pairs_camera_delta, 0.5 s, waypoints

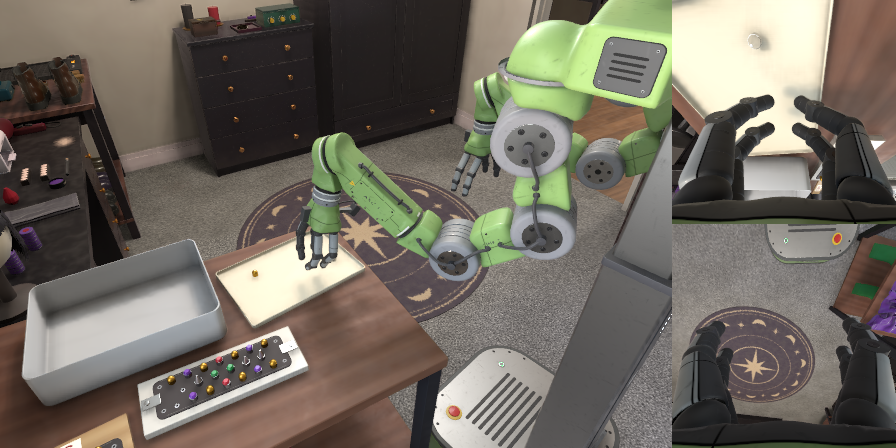R 395 -125 1235, 4 81 59, -76 41 -51, 126, tips 18 -74 147, 18 74 147, -18 74 147, -18 -74 147. L -52 78 988, -20 86 48, 45 51 -73, 21, tips 19 18 146, 18 -19 146, -18 -19 146, -18 18 147. Base. Camera 705, -4 -81 -59

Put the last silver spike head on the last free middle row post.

R: position x=+0 y=+0 z=+0 rotation rx=+0.0 ry=+0.0 rz=+0.0 | L: position x=+30 y=-26 z=+44 rotation rx=+0.3 ry=+0.2 rz=-0.2 grip=-1 thumb thumb_x=+0 thumb_y=+0 thumb_z=+0 index index_x=+0 index_y=+0 index_z=+0 middle middle_x=+0 middle_y=+1 middle_z=+0 ring ring_x=+0 ring_y=+0 ring_z=+0 | base forward=+0 left=+0 turn_left=+0.0
